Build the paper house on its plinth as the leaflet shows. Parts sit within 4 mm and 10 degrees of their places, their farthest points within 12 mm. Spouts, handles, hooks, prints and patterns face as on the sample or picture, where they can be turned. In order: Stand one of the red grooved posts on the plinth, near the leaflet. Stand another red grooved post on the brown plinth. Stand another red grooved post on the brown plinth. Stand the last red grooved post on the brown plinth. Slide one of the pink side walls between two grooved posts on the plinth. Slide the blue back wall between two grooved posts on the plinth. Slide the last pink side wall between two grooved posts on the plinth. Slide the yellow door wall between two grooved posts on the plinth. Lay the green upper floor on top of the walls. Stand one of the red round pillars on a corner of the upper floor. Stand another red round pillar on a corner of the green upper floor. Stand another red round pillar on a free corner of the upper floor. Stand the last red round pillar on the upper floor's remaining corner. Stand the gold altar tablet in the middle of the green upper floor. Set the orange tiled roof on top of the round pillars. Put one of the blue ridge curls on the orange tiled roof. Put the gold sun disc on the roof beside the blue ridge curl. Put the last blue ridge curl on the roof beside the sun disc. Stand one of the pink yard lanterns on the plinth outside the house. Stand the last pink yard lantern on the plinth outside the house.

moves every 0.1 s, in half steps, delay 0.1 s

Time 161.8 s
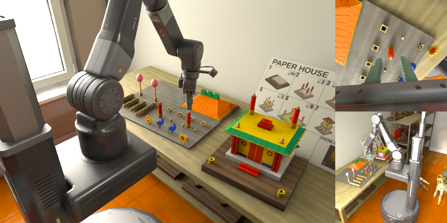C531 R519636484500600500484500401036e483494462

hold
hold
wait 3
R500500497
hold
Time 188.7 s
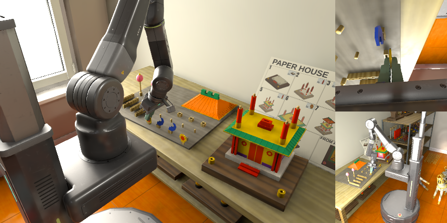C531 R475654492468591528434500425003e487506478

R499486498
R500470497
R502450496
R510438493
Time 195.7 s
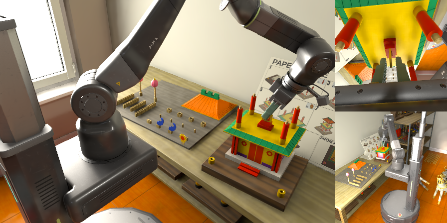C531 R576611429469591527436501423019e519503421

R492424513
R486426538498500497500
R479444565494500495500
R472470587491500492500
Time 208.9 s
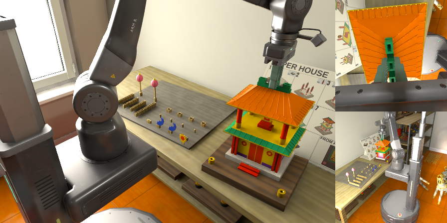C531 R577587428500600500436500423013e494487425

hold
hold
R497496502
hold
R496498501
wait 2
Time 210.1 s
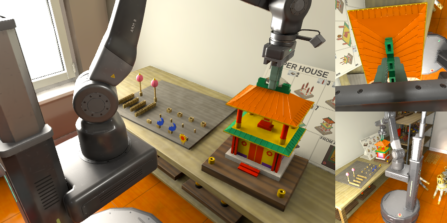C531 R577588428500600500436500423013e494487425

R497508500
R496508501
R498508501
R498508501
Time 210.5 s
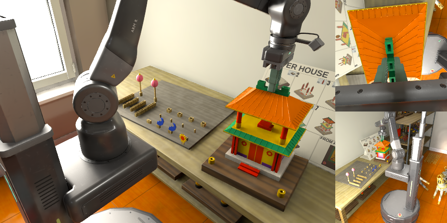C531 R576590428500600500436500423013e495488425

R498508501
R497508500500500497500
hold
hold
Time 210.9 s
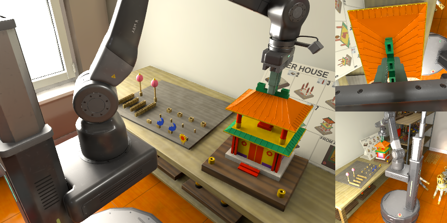C531 R577592428500600500436500423013e496488425

hold
hold
R497498500500500500500
hold
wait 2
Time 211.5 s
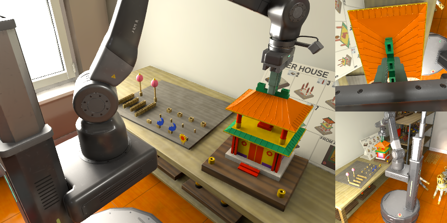C531 R577592428500600500436500423013e496488425

R498498501500500500516
hold
hold
hold
hold
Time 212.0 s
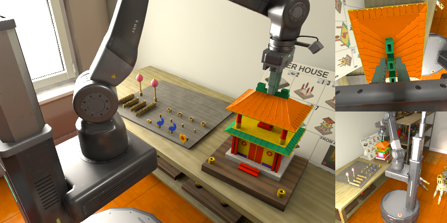C531 R577592428500600500436500423028e496488426

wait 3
R497486500
R496470501499500498496
R490444503
R480430510501500502500
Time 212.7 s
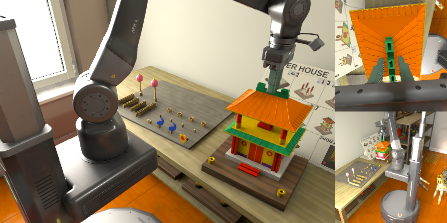C531 R577589428500600500436500423029e494487425

R458444524504500502500
R433476537504500505500
R416510547505500506500
R411536551505500506500
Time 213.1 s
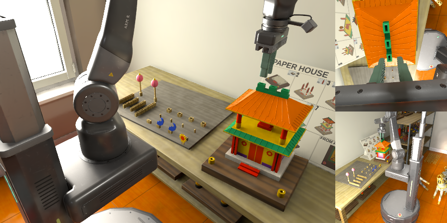C531 R566579434498600502436500423025e482482425

R411552551505500506500
R413560551506502505500
R417564549506502505500
R419566545505500506500
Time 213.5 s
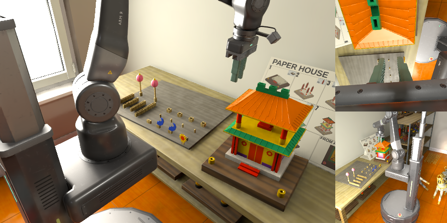C531 R548591445494600505436500424025e476480427

R422570545505500506500
R423572544505500506500
R425574543506500505500
R425576543506500505500
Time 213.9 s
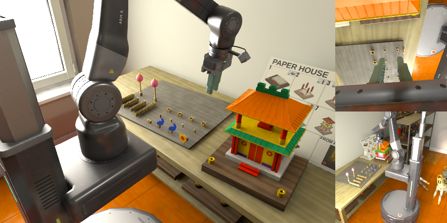C531 R531606454490599508436500423025e476481432

R426576542505500506500
R428578541504500505500
R430580539505502504500
R431582538505502504500
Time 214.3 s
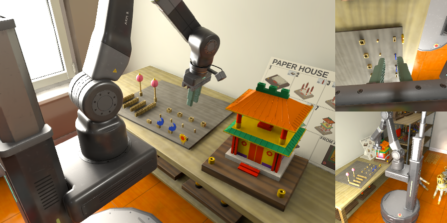C531 R518621462487598511436500423025e480484439

R439580535504500505500
R448574531504500505500
R464556519
R482538509
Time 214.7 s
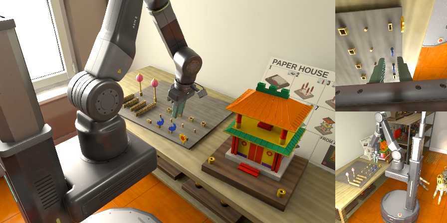C531 R504640470483598514435500424025e488494457

R492518503503500500500
hold
hold
hold
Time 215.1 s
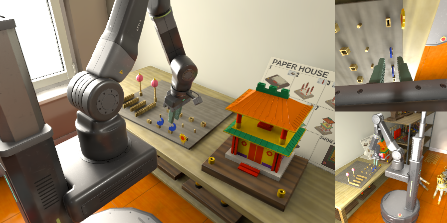C531 R502643471483597515435500424025e490495459

hold
hold
R502500499
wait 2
R499498498
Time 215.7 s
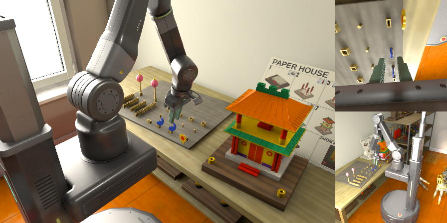C531 R503643471483597515435500424025e490495459

hold
R499504498
R497514500
R494528502
R491544504
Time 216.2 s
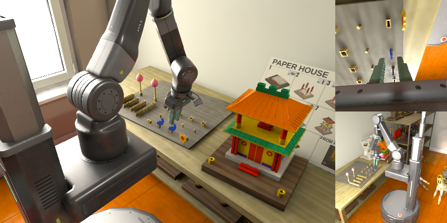C531 R502646471483597515435500424025e492498462

R491546504
R492536503
R494520502500502500500
hold
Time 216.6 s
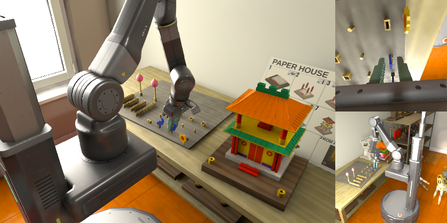C531 R501654472483597515435500424025e497504468

hold
R499500498500500500476
R499500498
hold
hold
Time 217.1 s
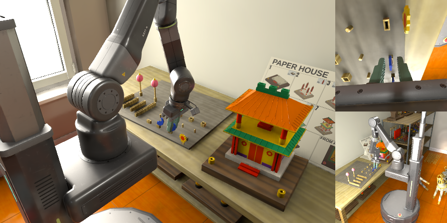C531 R501654472483597515434500425025e497505468

hold
hold
hold
hold
R499486498
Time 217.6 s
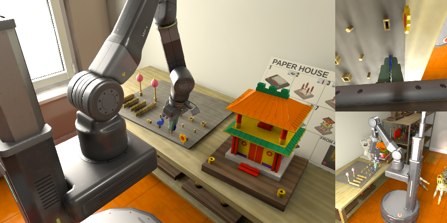C531 R501654472483597515434500425003e497505468

R499468498
R500440497
R505418496
R519404489
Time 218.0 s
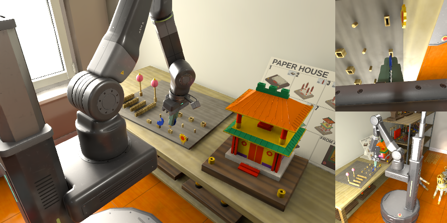C531 R501643472483597515434500425003e489495460

R532402479
R543404471
R551408468499498498500
R558414465
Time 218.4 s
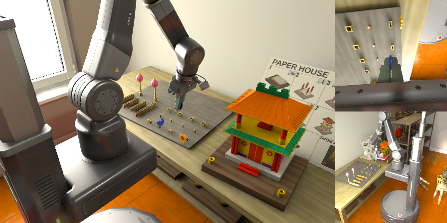C531 R508625468483597515434500424003e480486445

R562418462
R565424460
R568426457499500498500
R570430456
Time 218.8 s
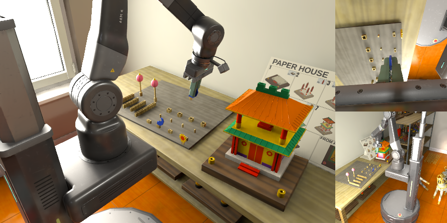C531 R524606458484598514435500424003e473480430

R571432455499498498500
R573434454
R576436454497500500500
R577440453
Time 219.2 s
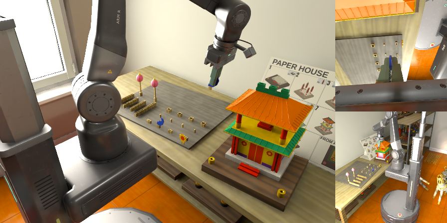C531 R540591448484598514435500424003e475480426

R579444452499498498500
R579446449
R579448449498500497500
R582452450
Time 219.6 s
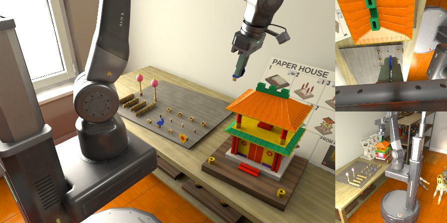C531 R557580438485598513436500423003e482482424

R584458448
R587468446499498498500
R587478446
R579500452
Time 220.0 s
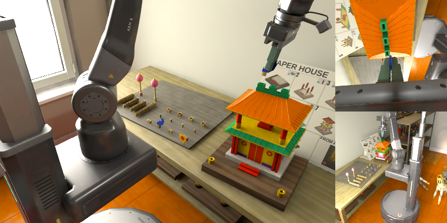C531 R573573428486598512436500423003e492486422

R563522461499500498500
R535532477
R513528491
R499516498
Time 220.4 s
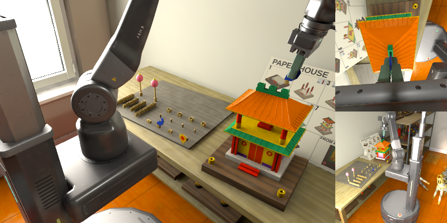C531 R585578421486598511437500423003e505492420

hold
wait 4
R496498501
hold
hold
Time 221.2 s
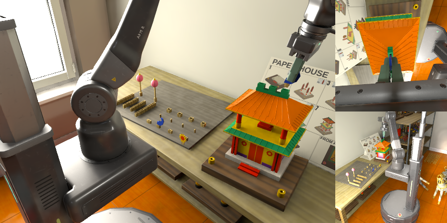C531 R585579421486598511437500423003e505492420

hold
R497500500499500498500
R498504501
R498506501497500500500
R498508501
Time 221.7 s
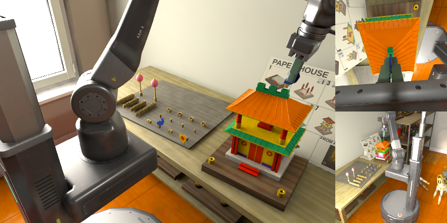C531 R585580421487599510437499423003e505493421

R498510501
R497510500
R497508500
R497508500500502500500
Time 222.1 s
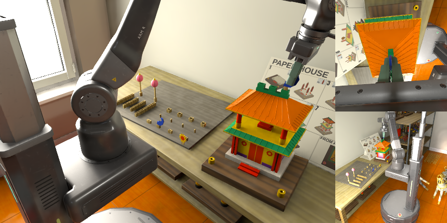C531 R585582421487599510437499423003e506493421

R497510500
R497512500
R497512500
R497512500
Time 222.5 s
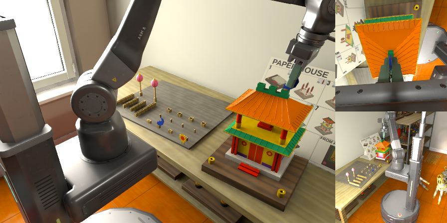C531 R585584421487599510436499423003e506493421

R497510500
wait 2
R497506500499500498515
R497504500
hold
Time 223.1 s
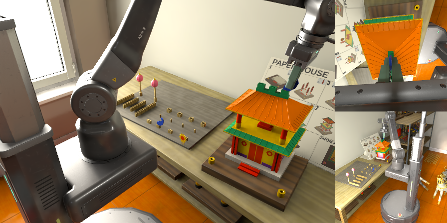C531 R585584421487599510436500423003e506494421

hold
hold
hold
hold
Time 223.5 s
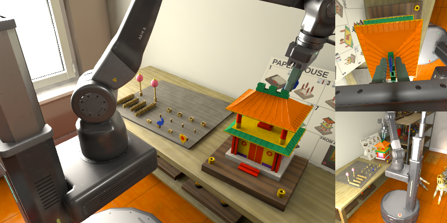C531 R585585421487599510436499423018e507494421

hold
R498484501
R497466500500500500506
R496442501
R490426503
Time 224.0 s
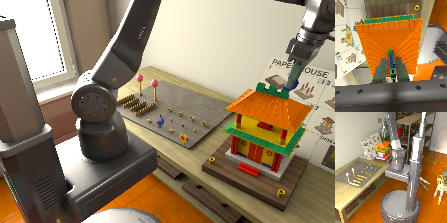C531 R585582421487599510436499423018e506493421

R469436513
R445464523
R422498535501500502500
R410524539
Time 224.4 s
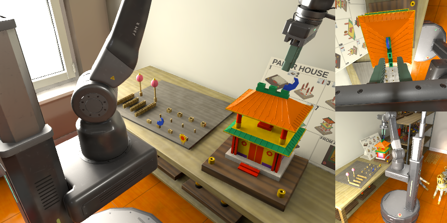C531 R579570423487599510436499423024e497488421

R405544540502502503500
R410554539
R414560538503502500500
R416564537
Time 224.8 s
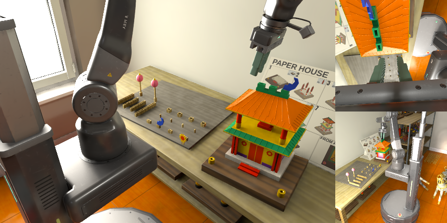C531 R558580433486598511435499424024e482482423

R416568534501500502500
R419570535502500503500
R423572534
R426574532501502502500
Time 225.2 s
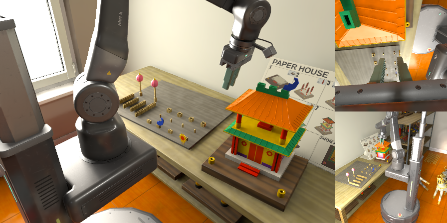C531 R543593439485598513435500424024e478481424

R426578532
R430580529503502500500
R433582530
R436586527
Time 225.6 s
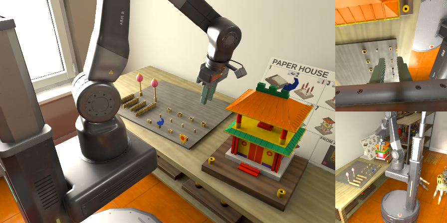C531 R528610446484598514434500425024e478481428

R442590525501500502500
R449592522
R460592517
R473588510
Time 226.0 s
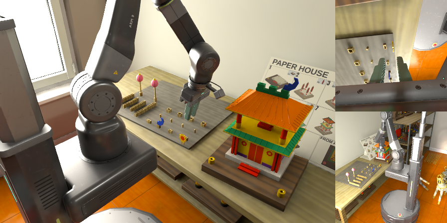C531 R516629452484598514434500425024e488487439

R486566505
R496542501
R499518498502502499500
hold
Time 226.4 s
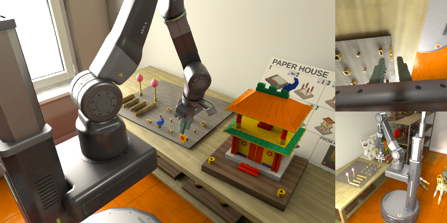C531 R512645453484598514434500425024e501497449

hold
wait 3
R500500500
hold
hold
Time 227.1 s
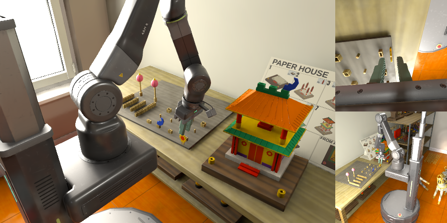C531 R512645453484598515433501426024e501497448

hold
R497508500
R496516501
R494530505
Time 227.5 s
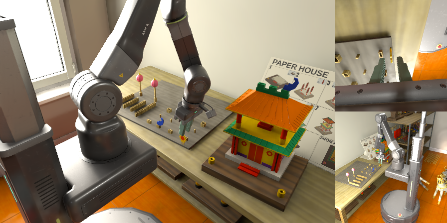C531 R512646453484598515433501426024e502497449

R492538506501498502500
R494534505
R495524504500500500500
hold
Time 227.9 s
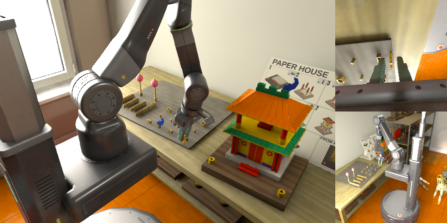C531 R511654454483597515433500425024e509504454

R497502500
hold
R499500498500500500476
hold
hold
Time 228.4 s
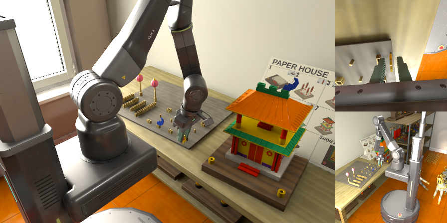C531 R511654455483597515433500425024e509505454

hold
hold
hold
hold
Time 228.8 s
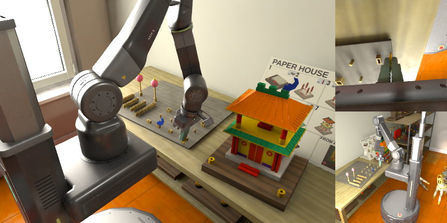C531 R511654455483597515433500425003e509505454

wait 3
R497484500
R497468500
R500440500
R502416499
R506400495
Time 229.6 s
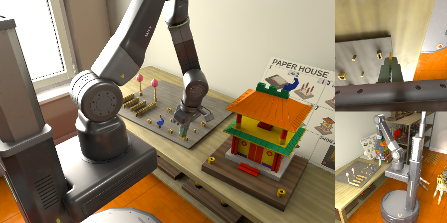C531 R511648455483597515433500425003e503499451

R512394493
R526394488
R535398484
R546402481
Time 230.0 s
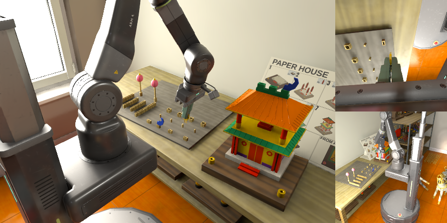C531 R515623453484597515433500425003e480483434

R555406480
R562412477500498500500
R567416473
R573420471
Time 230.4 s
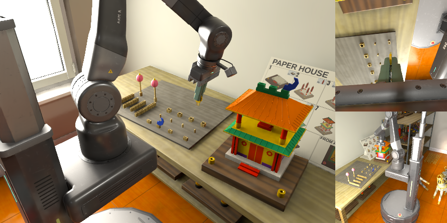C531 R525605449484597515434501425003e473480427

R576424469
R579430469500498500500
R581436468
R584440466497498500500
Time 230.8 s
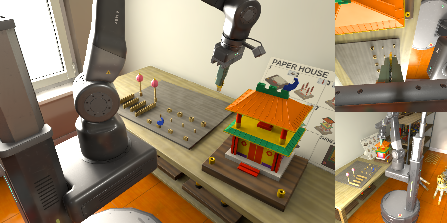C531 R543587441483597515435501424003e477480423

R588446465
R591452465499498498500
R592462462
R586482464500498500500
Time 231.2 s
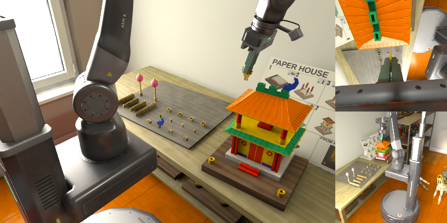C531 R563576434483598514436500424003e488484423

R576502469
R549518482
R520524490
R502516499500500497500
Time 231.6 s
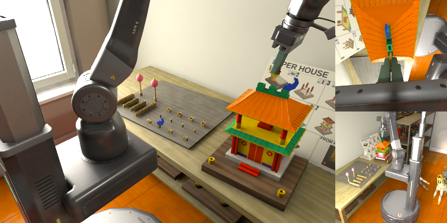C531 R576577428483597514436500423003e499489422

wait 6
R496498501
hold
hold
hold
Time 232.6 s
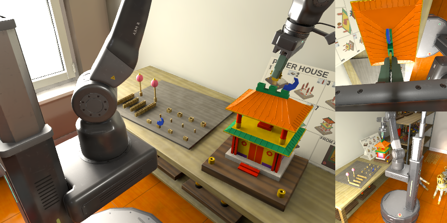C531 R576579428484598514436500423003e499489422

R496500501
R497504502497500500500
R498506501
R498508501
R497508500
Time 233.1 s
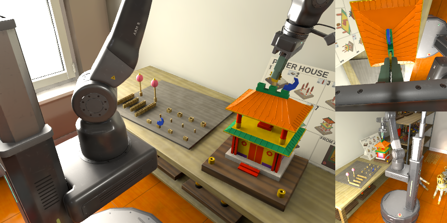C531 R577580428484598513436499423003e499490423

R496508501
R496508501
R497508500
R497508500
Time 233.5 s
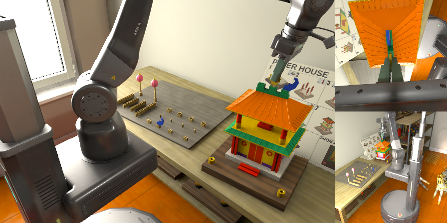C531 R576582428484598513436499423003e500490423

R497508500
R497510500
R497510500
R497508500
